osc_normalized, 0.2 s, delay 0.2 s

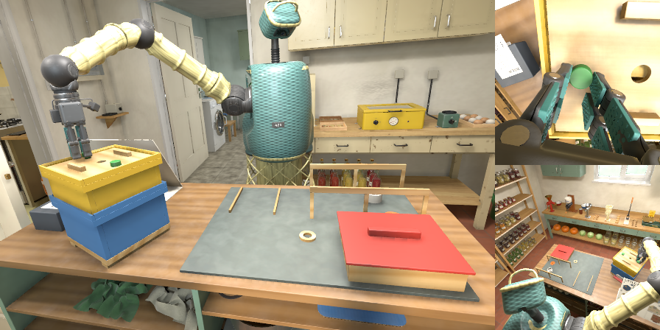R 767 -612 292, 2 -2 -100, 71 70 0, 26. Base. Camera 1518 -21 497, -94 -10 -34, -8 99 -7

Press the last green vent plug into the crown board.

[0.000, 0.000, 0.000, 0.000, 0.000, 0.000, 0.70, 0.000, 0.000, 0.000]
